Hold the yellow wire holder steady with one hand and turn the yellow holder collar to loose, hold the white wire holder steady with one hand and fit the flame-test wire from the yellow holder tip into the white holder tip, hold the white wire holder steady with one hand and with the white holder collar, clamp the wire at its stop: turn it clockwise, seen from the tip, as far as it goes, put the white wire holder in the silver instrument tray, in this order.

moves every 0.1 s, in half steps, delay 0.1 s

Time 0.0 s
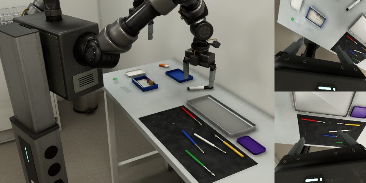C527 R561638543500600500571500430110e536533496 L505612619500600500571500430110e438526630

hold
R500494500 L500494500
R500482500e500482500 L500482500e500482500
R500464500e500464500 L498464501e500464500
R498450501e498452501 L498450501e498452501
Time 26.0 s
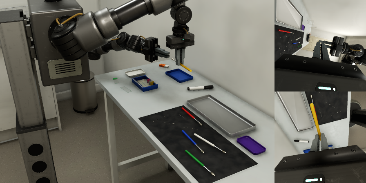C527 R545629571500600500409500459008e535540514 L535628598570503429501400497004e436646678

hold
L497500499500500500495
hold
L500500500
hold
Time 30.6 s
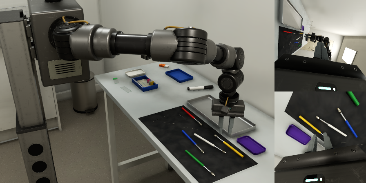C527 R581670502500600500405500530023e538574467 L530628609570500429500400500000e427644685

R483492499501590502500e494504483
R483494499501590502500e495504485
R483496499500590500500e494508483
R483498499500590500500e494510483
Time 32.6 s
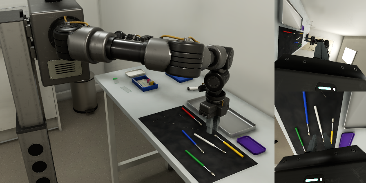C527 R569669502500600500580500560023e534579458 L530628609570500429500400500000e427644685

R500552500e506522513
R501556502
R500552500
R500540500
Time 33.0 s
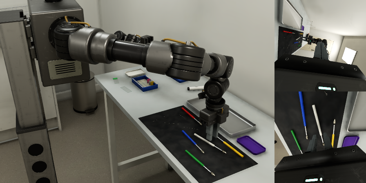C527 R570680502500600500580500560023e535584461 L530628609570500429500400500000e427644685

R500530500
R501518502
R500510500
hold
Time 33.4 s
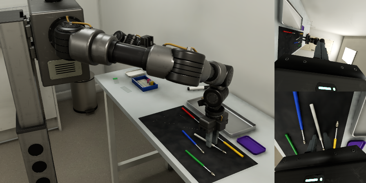C527 R570685502500600500580500560023e535587462 L530628609570500429500400500000e427644685

R499502498
hold
hold
R500502500500500500478
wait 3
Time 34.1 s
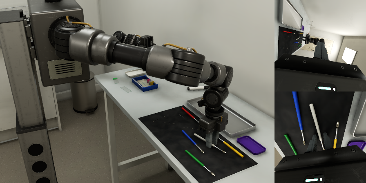C527 R570686502500600500580500560016e535587462 L530628609570500429500400500000e427644685

hold
hold
R500482500
R500450500
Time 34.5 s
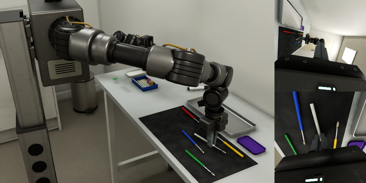C527 R570685502500600500580500560008e535586461 L530628609570500429500400500000e427644685

R499420509500492500500
R492410521501478502500e502444499
R487414538501456502500e507430517
R481424552500432500500e510432530
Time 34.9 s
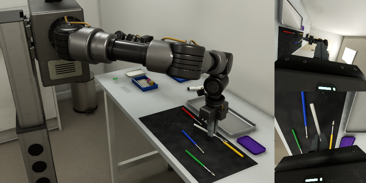C527 R569670505500600501573499568008e535575461 L530628608570500429500400500000e427644685

R477434566500416500500
R472446576498408501500
R470452583500406500500e515454560
R471456585500404500500e512440570
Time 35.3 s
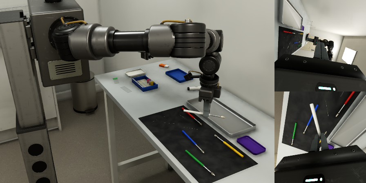C527 R564657519500600500521500598008e538564470 L530628609570500429500400500000e427644685

R470456583500404500500e508442569
R470456581500406500500e504454566
R470456581501406502500e503460566
R470456583501404502500e499460570
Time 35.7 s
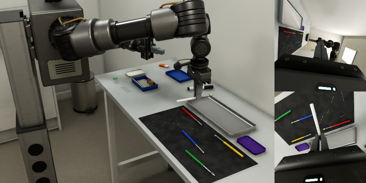C527 R558648536501600500454500589008e539553485 L530628609570500429500400500000e427644685

R472456583500404500500e496460571
R472456583500404500500e492458572
R471458581500406500500e487458571
R474460576500406500500e484460568
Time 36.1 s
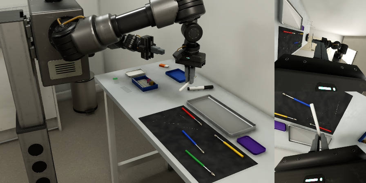C527 R552638553500600500408500539008e538545500 L530628609570500429500400500000e427644685

R475464567500406500500e484468560 L506500486503502501500
R479468557501412502500e486478549 L519500460505502503500
R484476547501428502500 L525502446
R489480537500452500500 L523502448503500501500
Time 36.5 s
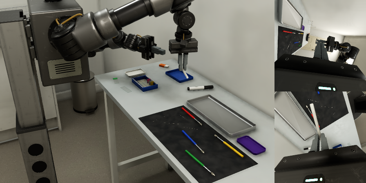C527 R547631567500600500403500475008e535539511 L533628604569502428501400498000e432645681

R492486526502474499500 L516500463
R494492513502490499500 L507498481
L502500493
R500500500500500500500
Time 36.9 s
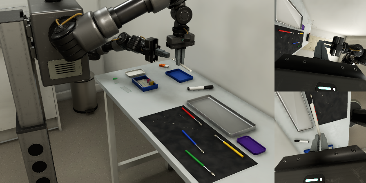C527 R545629571500600500409500459008e534538514 L536628598570502428501400498000e436647678

hold
hold
hold
L499498498
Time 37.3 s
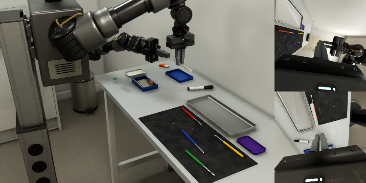C527 R545629571500600500409500459008e534538514 L536628597570502428501400498000e436647678

L503498495
hold
L503500495
L503500495
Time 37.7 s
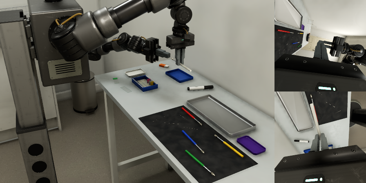C527 R546629571500600500409500459008e534538514 L536628596570502428501400498000e437647677

L503500495
L503500495
L503500495
hold
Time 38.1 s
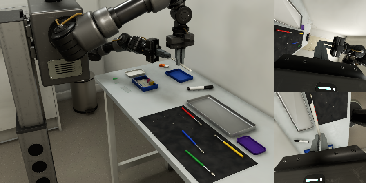C527 R545629571500600500409500459008e534538514 L537628595570502428501400498000e438647676

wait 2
L501500496
L502500493
L503500491
L505500490
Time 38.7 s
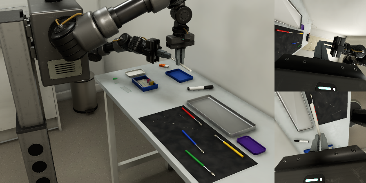C527 R545629571500600500409500459008e534538514 L537628594570502428501400498000e439648675

L503500491
L502498493
L501498496
L501500496
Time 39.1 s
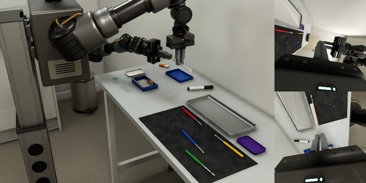C527 R545629571500600500409500459008e534538514 L538628593570502428501400498000e440648674

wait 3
L499500498500500500514
hold
hold
L501498497
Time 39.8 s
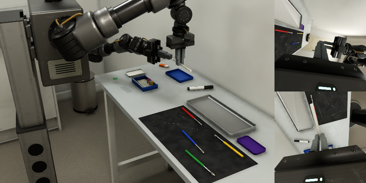C527 R545629571500600500409500459008e534538514 L538628592570502428501400498000e440648674

hold
hold
hold
hold
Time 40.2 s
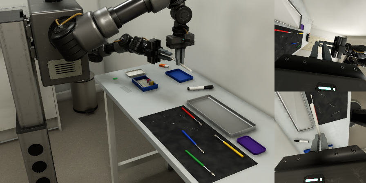C527 R545629571500600500409500459008e534538514 L538628592570502428501400498014e440648674

L499500498497502503500
L501500496493506511500
L503500489488512521500
L505502482483520531500
L505502477478524536500
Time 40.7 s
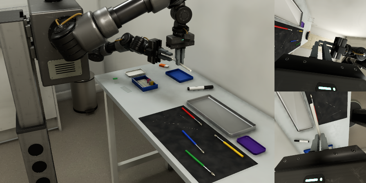C527 R545629571500600500409500459008e534538514 L538628590565505424511401504014e444645674

L505500477474524538500
L505498477472524538500
L505498477470524537500
L505498482474520531500
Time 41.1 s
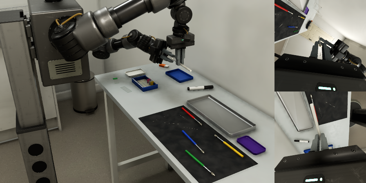C527 R545629571500600500409500459008e534538514 L540628586549504413539410518014e452642672

L502498487480514523500
L500498494489508512500
hold
hold
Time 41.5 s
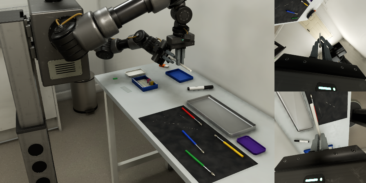C527 R546629571500600500409500459008e534538514 L540628583541500409554419524014e455642669

L500498500500500500500
hold
hold
L500502500500500500496
hold
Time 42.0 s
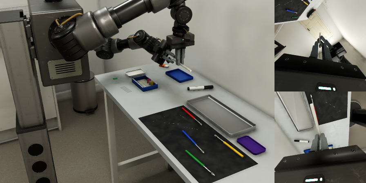C527 R546629571500600500409500459008e534538514 L540628583540500409554419524014e455642669

hold
L500498500500500500497
hold
L500498500500500500497
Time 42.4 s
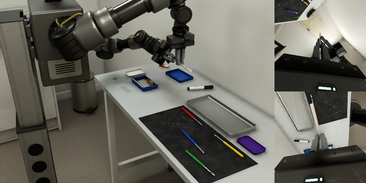C527 R545629571500600500409500459008e534538514 L540628583540500409554419524007e455642669

hold
hold
L499500498510498474500
L499500498525498446500
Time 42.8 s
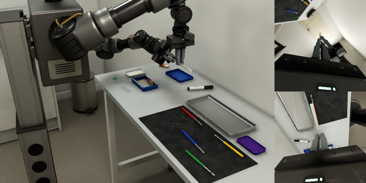C527 R545629571500600500409500459008e534538514 L540628583540500409552418523006e455642670

L500500500536500421500e503480522
L500500500541500407500
L500500500545500399500
L500500500545500399500
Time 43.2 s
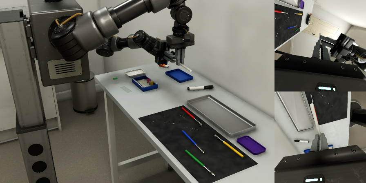C527 R546629571500600500409500459008e534538514 L540628583541499409497400499006e455638674

L500498500547500399500
L499500498547500397500
L499500498547500397500e505476522
L500500500547500397500
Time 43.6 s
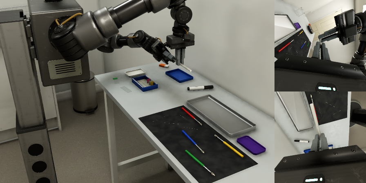C527 R546629571500600500409500459008e534538514 L540628583541499409432433470006e456634678

L500500500545500399500
L500500500545498399500
L500500500545498399500
L500500500547500397500e507472517
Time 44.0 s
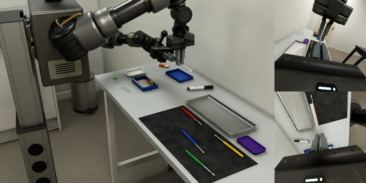C527 R546629571500600500409500459008e534538514 L540628583541499409409507459006e457630681

L500500500547500399500
L500500500547498399500
L500500500545498397500
L500500500547500397500
